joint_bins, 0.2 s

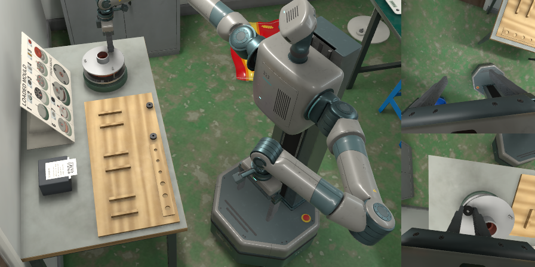R joints 56 96 -59 83 -87 88 13, 393 -773 124, 0 0 -100, 43 90 0, 28. L joints 105 55 -78 122 -69 106 -110, 470 282 294, 0 0 -100, 0 -100 0, 128. Torso joints 677. Base. Camera 1098 757 1608, -39 -47 -79, -80 60 3

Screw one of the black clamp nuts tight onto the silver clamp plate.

124 128 131 128 128 128 212 0 128 128 128 128 128 128 128 255 128 128 128 128
